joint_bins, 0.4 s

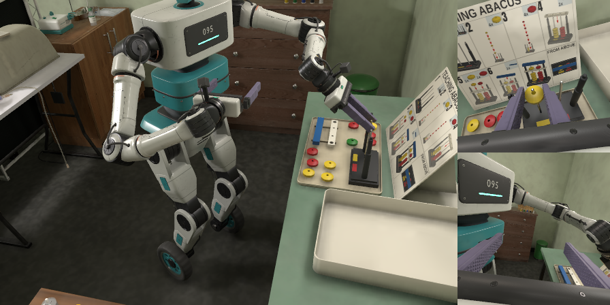R joints 28 39 -14 105 -46 89 -62, 345 -99 1110, -34 94 -7, 94 35 3, 128. L joints 79 22 -86 85 30 -84 -97, 678 154 966, 71 27 -65, 32 -95 -5, 37. Torso joints 375. Base. Camera 1070 -919 1645, -56 59 -58, 75 65 -6

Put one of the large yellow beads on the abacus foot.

128 128 128 128 128 128 128 255 103 122 116 109 105 151 144 57 128 128 128 128
